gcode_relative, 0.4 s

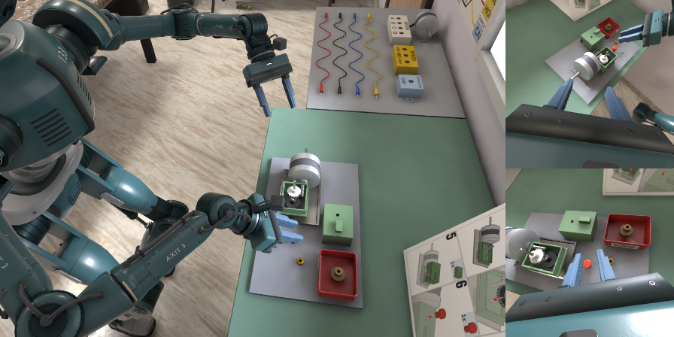R 613 -88 842, 67 29 -68, 40 -92 0, 27. L 544 201 943, 41 -59 -70, -82 -57 0, 60. Base. Camera 635 -497 1531, -16 63 -76, 98 18 -5

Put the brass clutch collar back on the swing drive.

T1 G91 G1 X14.9 Y-31.2 Z-43.1 A0.1 B0.0 C-1.4 S26.7
